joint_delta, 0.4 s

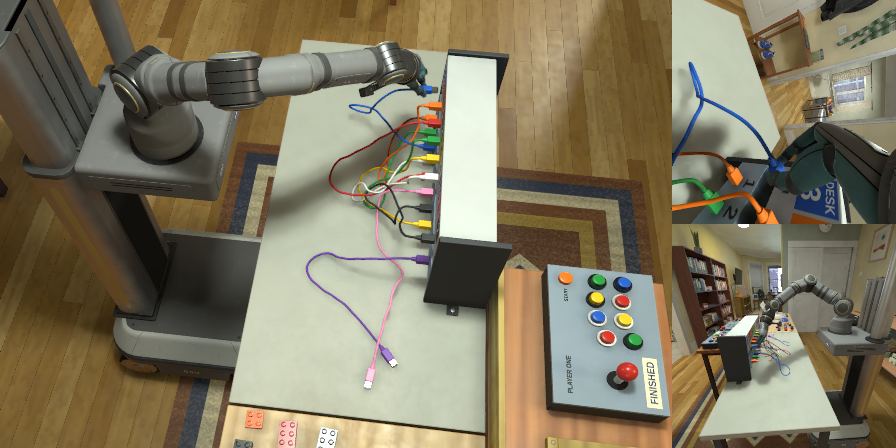R joints 34 56 62 94 -26 23 -78, 560 183 179, 48 0 -88, 0 100 0, 4, tips 12 28 105, 13 52 106, 6 37 55. Torso joints 583. Base. Camera 491 -824 1262, -6 51 -86, 99 12 0

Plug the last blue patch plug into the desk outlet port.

R485512495474498509497496t501505499i501495499m500500499 B500500500
